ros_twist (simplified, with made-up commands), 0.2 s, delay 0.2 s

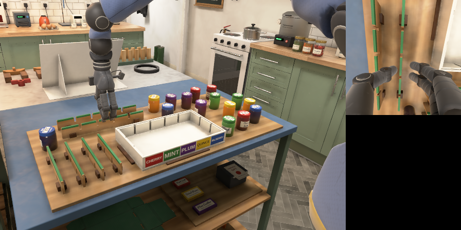R 636 -753 81, 0 0 -100, -52 86 0, 30, tips 0 -27 176, 15 26 178, -15 25 178. Base. Camera 424 172 525, -5 -90 -43, -100 3 5

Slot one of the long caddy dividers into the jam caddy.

twist: {linear: {x: -0.070, y: -0.057, z: 0.004}, angular: {x: 0.00, y: 0.00, z: 0.00}}
gripper: {position: 0.030}
thumb: {thumb_x: 0.000, thumb_y: 0.000, thumb_z: 0.000}
index: {index_x: 0.000, index_y: 0.000, index_z: 0.000}
middle: {middle_x: 0.000, middle_y: 0.000, middle_z: 0.000}
cmd_vel: {linear: {x: 0.000, y: 0.000}, angular: {z: 0.00}}
